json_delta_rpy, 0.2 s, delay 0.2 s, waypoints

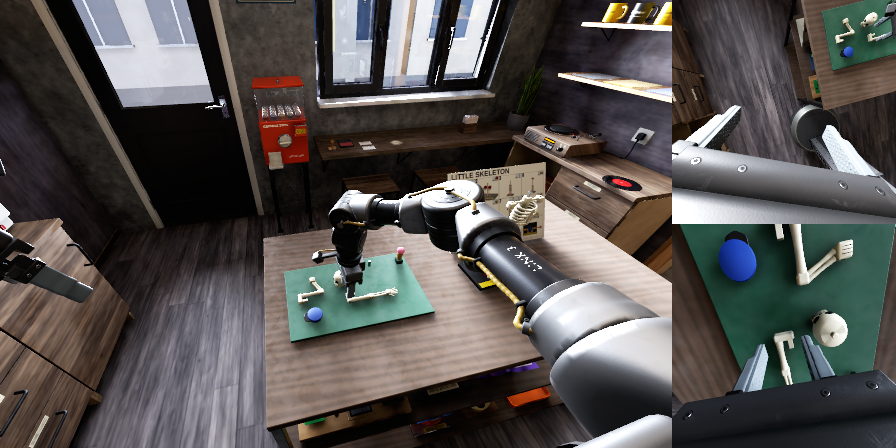R 611 -189 73, 0 0 -100, 100 0 0, 46. L 456 298 443, 23 -13 -96, -50 -86 0, 110. Base. Camera 133 -23 730, 75 -20 -63, -26 -97 0

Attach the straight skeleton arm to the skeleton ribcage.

{"right": {"position": {"x": -0.9, "y": 1.0, "z": -30.0}, "rotation": {"roll": 0.0, "pitch": -0.1, "yaw": -0.1}}, "left": {"position": {"x": 0.1, "y": 0.5, "z": -0.3}}}
